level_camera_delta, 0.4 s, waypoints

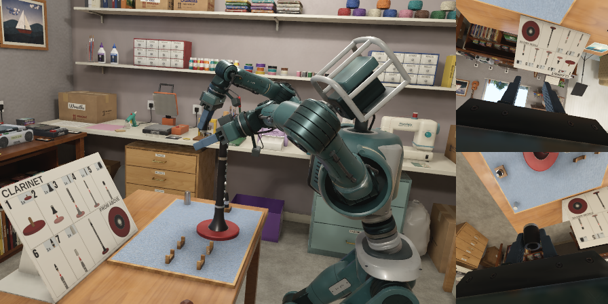R -75 222 1321, -34 93 12, -32 1 -95, 30. L -62 228 1030, -85 48 20, -23 -1 -97, 45. Base. Camera 586, 1 23 97, 100 -6 0

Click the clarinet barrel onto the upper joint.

R548409429500500500470 L500500500
